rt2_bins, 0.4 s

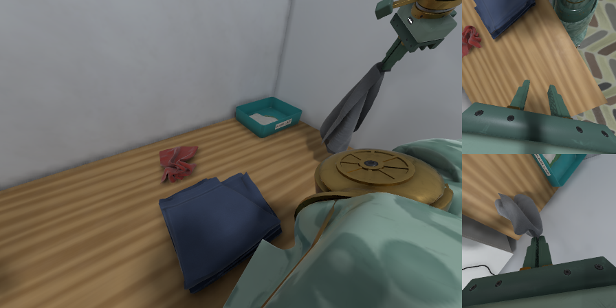R 127 -706 1161, 10 -47 -88, 56 -70 44, 3. L 479 213 1033, -8 -33 -94, -43 86 -27, 37. Base. Head -52 42. Camera 171 -66 1259, 46 -59 -67, -79 -61 0

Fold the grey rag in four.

0 155 147 165 112 118 133 248 128 128 128 128 128 128 169 128 128 128 128 128
